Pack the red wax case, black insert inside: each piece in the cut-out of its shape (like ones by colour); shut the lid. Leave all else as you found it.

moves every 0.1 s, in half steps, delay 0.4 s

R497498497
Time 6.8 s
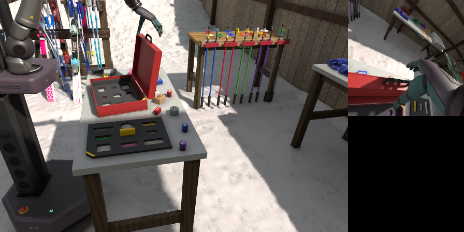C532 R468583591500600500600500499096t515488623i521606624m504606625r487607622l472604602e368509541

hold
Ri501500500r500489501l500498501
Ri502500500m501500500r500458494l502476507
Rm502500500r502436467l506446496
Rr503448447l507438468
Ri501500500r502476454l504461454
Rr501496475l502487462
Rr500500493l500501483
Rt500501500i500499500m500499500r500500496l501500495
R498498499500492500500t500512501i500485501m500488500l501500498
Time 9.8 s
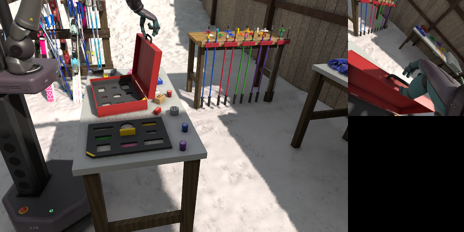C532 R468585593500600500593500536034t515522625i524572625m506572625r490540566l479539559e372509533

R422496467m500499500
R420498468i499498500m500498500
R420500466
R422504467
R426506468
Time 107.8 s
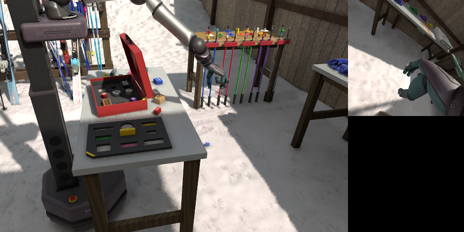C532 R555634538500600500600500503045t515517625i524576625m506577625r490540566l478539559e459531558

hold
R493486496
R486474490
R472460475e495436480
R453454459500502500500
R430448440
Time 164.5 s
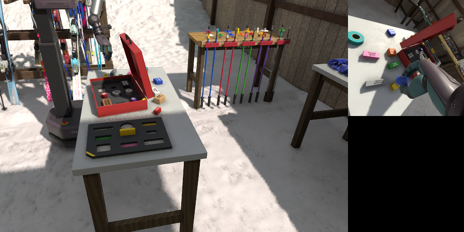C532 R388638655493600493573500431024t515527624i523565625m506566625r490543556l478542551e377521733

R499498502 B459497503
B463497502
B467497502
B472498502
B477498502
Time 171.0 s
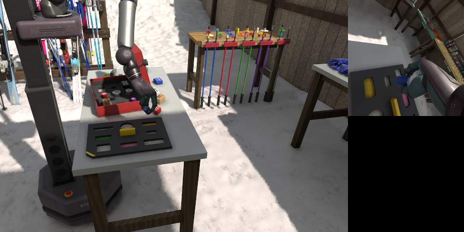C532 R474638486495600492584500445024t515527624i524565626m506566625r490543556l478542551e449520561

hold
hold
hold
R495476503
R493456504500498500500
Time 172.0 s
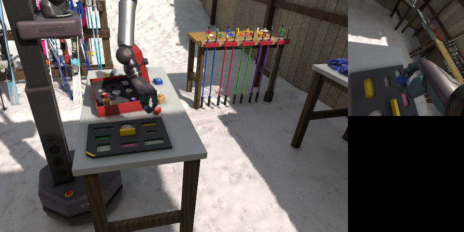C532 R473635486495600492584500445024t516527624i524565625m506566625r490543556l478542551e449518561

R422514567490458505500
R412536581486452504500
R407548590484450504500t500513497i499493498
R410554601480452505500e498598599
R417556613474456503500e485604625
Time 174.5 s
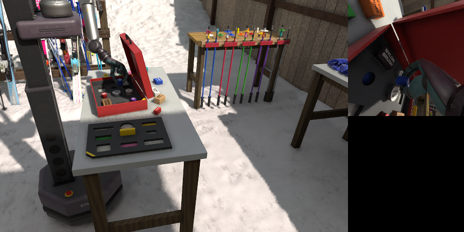C532 R424651588517580442596500527023t515527624i523565625m506566625r490543556l478542551e367536653

R465532519495466494500
R478536510
R490528505
R496518501500496500500
hold
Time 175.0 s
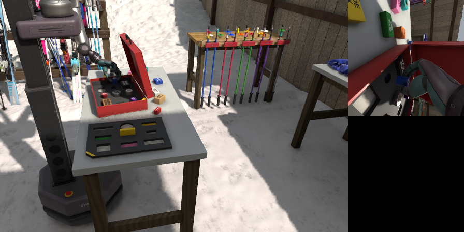C532 R412655599540574445581500559024t515526624i523565625m506566625r490543556l478542551e346542651

hold
hold
hold
hold
hold
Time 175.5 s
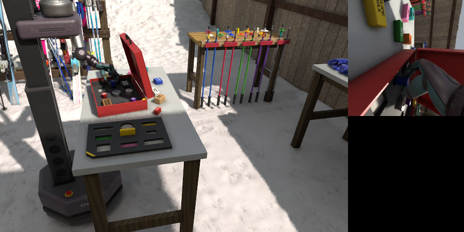C532 R410660601546572448575499566024t515526624i523565625m506566625r490543556l478542551e342547650

R501508496
R502516494498500501500
R502524494
R501524496
R501518498
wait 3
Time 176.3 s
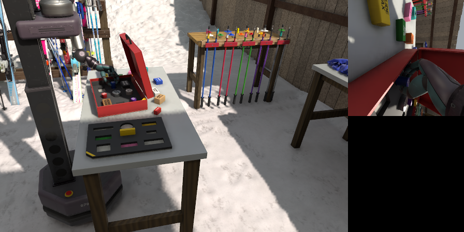C532 R410661601546572448575500566024t515526624i523565625m506566625r490543556l478542551e343549650

Rt501510498i500495499m500496499
R501500498t500503500i500498500m500499500
R501498498t500499500i500501500m500501500
R501494498t500497500i500504500m500503500
R501484498t500496500i500506500m500505500e491486502
R501470502t500488500i500513500m500512500r500498503l500499501
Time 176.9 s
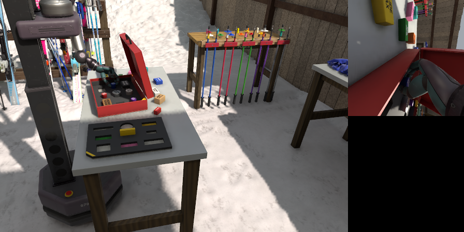C532 R410664601545572448575501566024t515526624i523565625m506566625r490543556l478542551e343551649

R501456513502504501500t500491500r500499503l501498505
R500444529502510501500i500507500r500498507l500499504
R499432560504518501500r500500504l500499503
R503424590503526503500t501500500r500500504l500500502
R510422615505532504500r500500502
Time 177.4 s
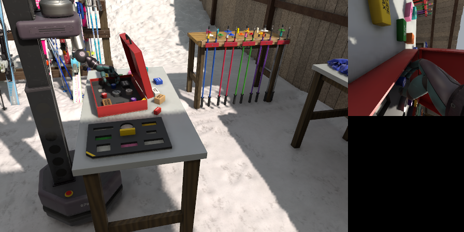C532 R410661601545572448575501566042t514518625i523574625m506574626r490542557l478541552e342550649

R523426629507536504500l500500502
R547438632509538505500r500500502
R572452627511538505500r500500502l500500502
R601468612511536505500e632440488
R622478596511536505500r500499501e638468484
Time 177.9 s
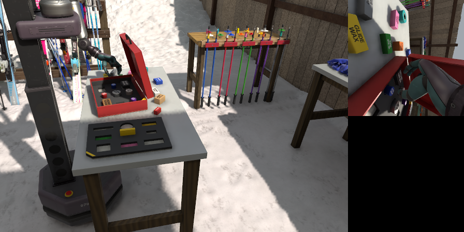C532 R410649615537574444583500555049t515514625i523578625m506579625r490541564l478540557e347530652

R640488570511538505500e639488480
R650492541512540503500l501499501e643502473
R653496511512542503500e639510467
R649500481510542501500e630518463
R638504446510542501500e618520459
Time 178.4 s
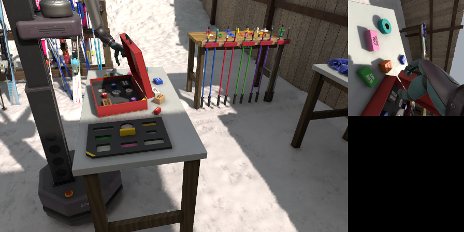C532 R425641638521579442594500533049t515515625i523578625m506579625r490541566l478540559e370513651

R626510416509542498500e609518454
R611514389509540498500e599520454
R595518371507538498500e591518451
R582520361506536500500e583518451
R569522354504534499500e579522450
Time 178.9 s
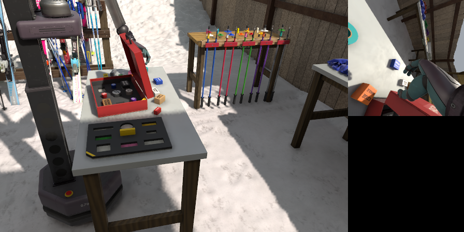C532 R452642637503583444600500506049t515515625i523578625m506579625r490540566l479539560e396514645

R562522349504532499500e573524450
R557524346502532499500e572526446
R553524347502530499500e568528445
R551526346502530499500e573532436
R550528348502530499500e569534433
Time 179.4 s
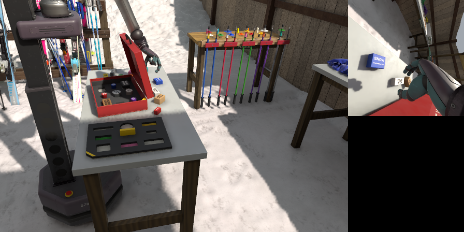C532 R469645614490585448598500482049t515515625i523578625m506579625r490540566l479539560e413517635

R548532349502528499500e572540423
R542534369502526499500e563540427
R534534391502520499500
R524536426502514499500
R511536453
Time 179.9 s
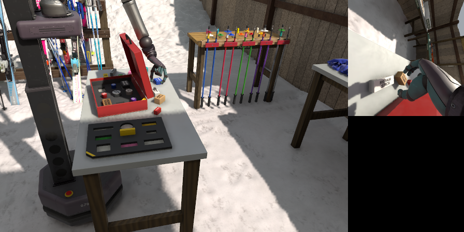C532 R479650585481586452593500462049t515515625i523578625m506579625r490540566l479539560e427523624

R506528479501504498500
R501516490
hold
hold
hold
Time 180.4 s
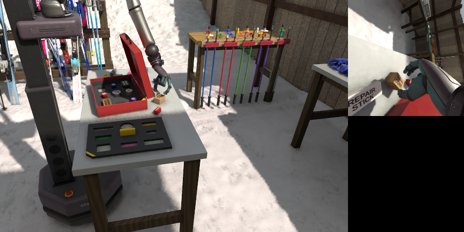C532 R484657568476586456588501452049t515515625i523578625m506579625r490540566l479539560e436530613

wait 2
R494512492500498500500
R491526487
R491538487
R494542492500498500500
R497532495
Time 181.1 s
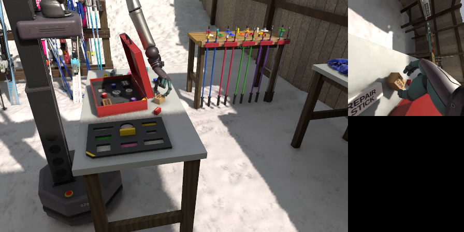C532 R485659568476587456588500452049t515515625i523578625m506579625r490540566l479539560e437532612

hold
hold
hold
hold
Rt500505500i500495500m500495500
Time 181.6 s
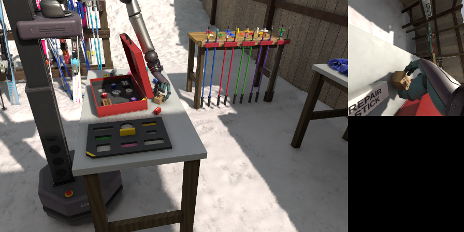C532 R484665566476586455588500453049t515515625i523578625m506579625r490540566l479539560e437538612

hold
Rt500505500m500495500
Rt500505500i500495500m500495500
Rt500505500m500495500
Rt500505500i500496500m500495500
Rt500501500i501500500m500499500
